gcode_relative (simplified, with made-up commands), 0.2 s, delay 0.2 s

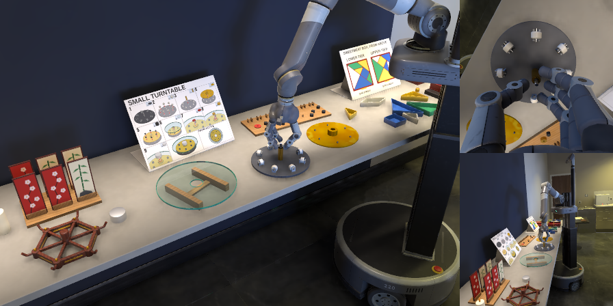R 509 369 95, 6 0 -100, 100 3 6, 28, tips 0 -26 175, 30 13 176, 0 25 178, -30 13 176. Base. Camera 79 1804 972, 35 -77 -53, -92 -40 -4

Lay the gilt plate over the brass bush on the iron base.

G91 G1 X-23.5 Y-47.2 Z10.1 A0.0 B0.0 C0.0 S57.9
M100 (thumb) 0.0 1.6 0.2
M100 (index) 0.0 3.4 0.4
M100 (middle) 0.0 -1.6 0.2
M100 (ring) 0.0 3.4 0.4
